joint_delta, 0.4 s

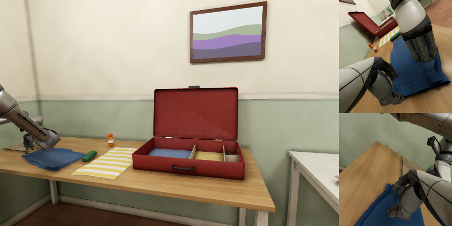R joints 39 11 -58 102 40 -71 2, 508 144 84, -1 -1 -100, 26 97 -1, 48, tips 13 19 134, 25 83 135, 6 83 135, -12 83 131. L joints 33 39 -28 92 75 -75 -45, 638 219 84, 0 0 -100, -21 98 0, 47, tips 13 -19 134, 25 -83 136, 6 -82 135, -11 -83 132. Torso joints 814. Base. Camera -449 -1246 509, 95 28 -14, 28 -96 -2

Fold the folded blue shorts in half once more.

R567447484360606565363499t500500500i500500500m500500500r500501500 L548473478396543476371499t500500500i500500500r500500500 B500500500
